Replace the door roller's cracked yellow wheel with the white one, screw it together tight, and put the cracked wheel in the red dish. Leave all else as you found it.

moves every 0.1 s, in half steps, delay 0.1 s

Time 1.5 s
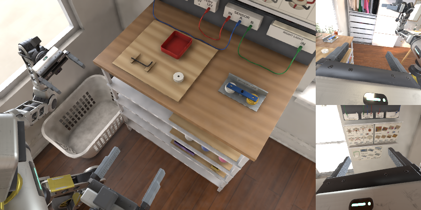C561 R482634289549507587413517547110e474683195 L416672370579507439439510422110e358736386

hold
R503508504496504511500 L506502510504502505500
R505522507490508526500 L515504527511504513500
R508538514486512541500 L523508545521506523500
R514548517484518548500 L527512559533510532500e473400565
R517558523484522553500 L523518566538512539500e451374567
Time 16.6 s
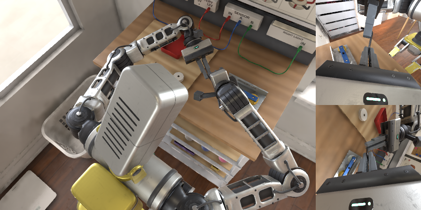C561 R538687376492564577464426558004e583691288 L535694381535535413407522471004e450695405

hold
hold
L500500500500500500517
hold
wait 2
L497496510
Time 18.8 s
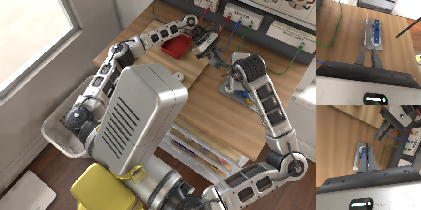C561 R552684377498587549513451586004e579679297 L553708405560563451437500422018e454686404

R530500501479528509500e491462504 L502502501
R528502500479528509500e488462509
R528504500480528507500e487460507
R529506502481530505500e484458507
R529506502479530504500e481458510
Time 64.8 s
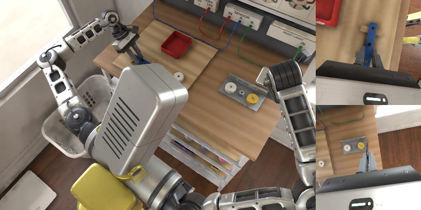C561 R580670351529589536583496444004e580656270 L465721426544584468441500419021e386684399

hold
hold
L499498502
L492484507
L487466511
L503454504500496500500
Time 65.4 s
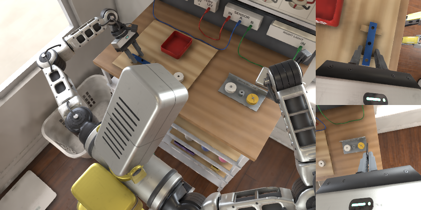C561 R580670351529589536583496444004e580656270 L464718427544584468441500419036e386684399

L528452491500492500503
L559464473502490501500
L582480461501488503500
L593486453500488500500
L594486452500488500504e542486519
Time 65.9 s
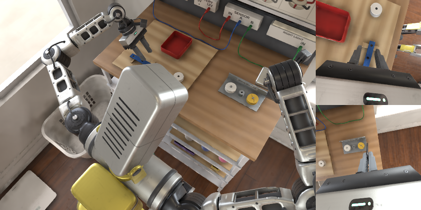C561 R580670351529589536583496444004e580656270 L478709421545585472448500415039e391681401

L593488453500486500500e551478519
L593490453500486500500
L593492453500488500500
L593492453501488498503
L593494453501486498500
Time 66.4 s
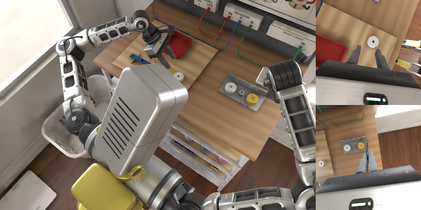C561 R580670351529589536583496444004e580657270 L504706408548585478458500409046e406677407

L593496453498486499500
L593498453498486499500
L593500453501488498504
L593502453501488498500e582478493
L593504453501486498500
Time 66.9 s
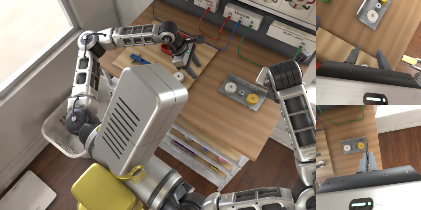C561 R580670351529589536583496444004e580657270 L529706395551585484470500405050e428673408

L593506453501486498500
L593510453501486498504
L593510453499488497500
L592510455499488497500
L588510458501488498500
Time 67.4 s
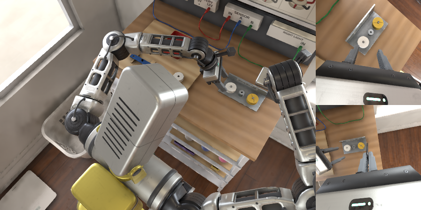C561 R580670351529589536583496444004e580656270 L555708381553584490482500402054e453669402

L583508459501488498500
L564506467501490498500
L544506479501492498503
L521502491
L505500498
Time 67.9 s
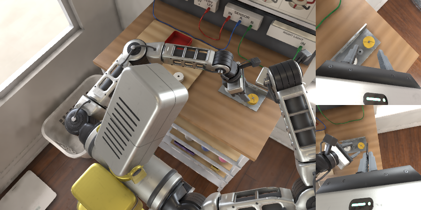C561 R580670351529589536583496444004e580656270 L572710372554584496491500400057e472669391

L499500502498500499500
L499500502
hold
hold
L509514500
L519528499
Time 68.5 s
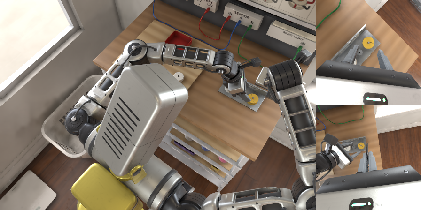C561 R580670351529589536583496444004e580656270 L572710372555584495491500400057e472669391

L525538496
L525538496
L524536498
L521530500
L510518499
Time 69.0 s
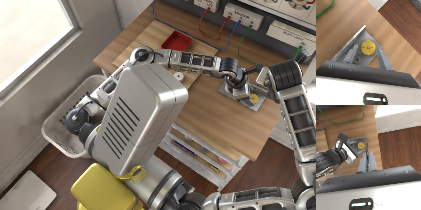C561 R580670351529589536583496444004e580656270 L578719372555584495491500400057e477674387

hold
hold
L500500500500500500460
L502500501500500500460
L500500500500500500460
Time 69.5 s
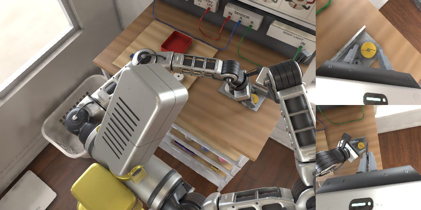C561 R580670351529589536583496444004e580656270 L580721372555584495491500400057e479676386

L500500500500500500490
L500500500500500500490
L501500498500500500490
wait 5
L500480500
L499456502
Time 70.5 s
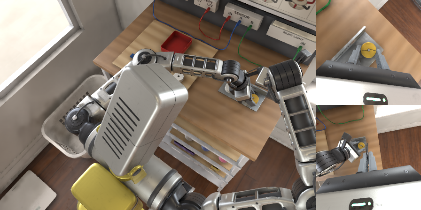C561 R580670351529589536583496444004e580656270 L580721372555584495491500400043e479676386

L491438509500498500500
L479434521500492500500
L457448544501482503500
L438470566500474504500e443464537
L427482576498470503500
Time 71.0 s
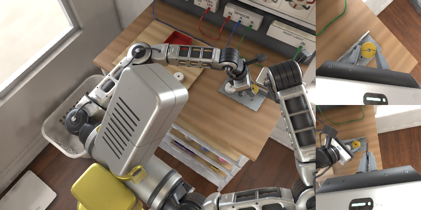C561 R580670351529589536583496444004e580656270 L575707377554584499498500400043e474668389

L424486579498470503500
L422488578500470504500
L423490576500468504500
L423494576500468504500
L424496579501470503500
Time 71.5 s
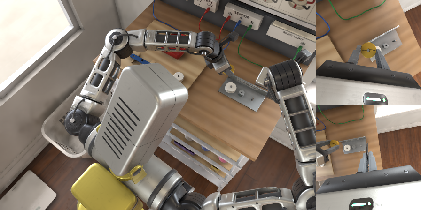C561 R580670351529589536583496444004e580656270 L554703398550586514527500404043e455662399

L424500579502470501500
L424502579500468500500
L423506576500468500500e436496512
L423510576503470499500
L425512577503470499500
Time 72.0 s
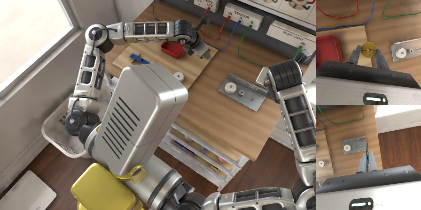C561 R580670351529589536583496444004e580656270 L533703420543586528554500416043e437661404

L425514577501470498500
L427516574502470497500
L430516568504472497500
L446510552503478499500
L464506535500484500500
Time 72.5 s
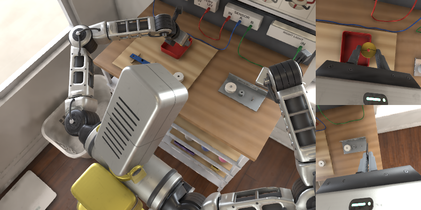C561 R580670351529589536583496444004e580656270 L513707440536584541575500434043e422664406

L483504518e490496497
L494502506
hold
hold
hold
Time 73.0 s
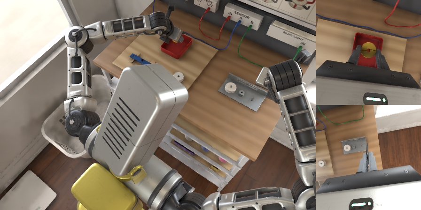C561 R580670351529589536583496444004e580657270 L508708445533584543580500440043e420664406

hold
L500514500
L500528500
L501538503
L501540503
L499538502
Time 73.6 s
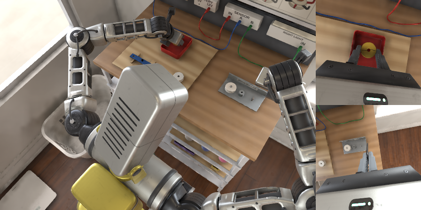C561 R580670351529589536583496444004e580657270 L508714445533584543580500440043e420666407

L500532500
L500518500
hold
hold
L500502500500500500510
L500502500500500500508
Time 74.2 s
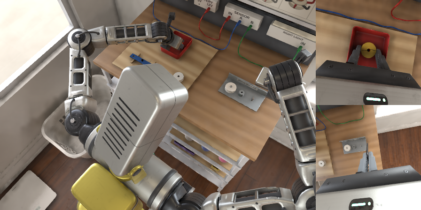C561 R580670351529589536583496444004e580657270 L508719446533584543580500440043e420669407

hold
hold
L500488500
L500470500
L500450496
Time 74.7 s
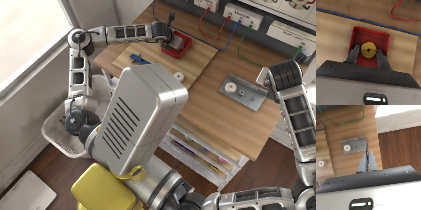C561 R580670351529589536583496444004e580657270 L508719446533584543580500440051e419669407

L498436487
L496438466499504502503
L493454434498510503500e483472490
L490470412496514503500e478476490
L489482402495514504500e480482491
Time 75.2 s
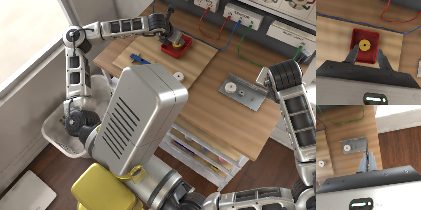C561 R580670351529589536583496444004e580656270 L507705437534584542578500437054e417663405

L488496399495514504500e483490493
L488510399495514504500e487494495
L488520404495514504504e492496498
L490524407496514503500e498496499
L493524423496512503500
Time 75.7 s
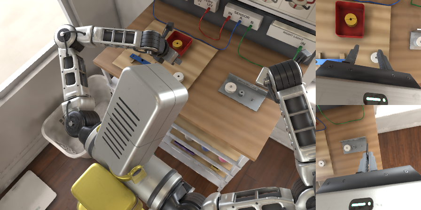C561 R580670351529589536583496444004e580656270 L504704411536587534568501427057e413660404

L495520444496510503500
L496514466
hold
hold
L500500500
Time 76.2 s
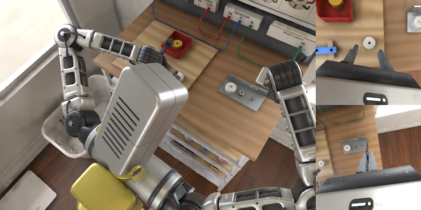C561 R580670351529589536583496444004e580656270 L502708397537588530563500422058e414659404

hold
L503508502
L513522505
L518534508
L520542513
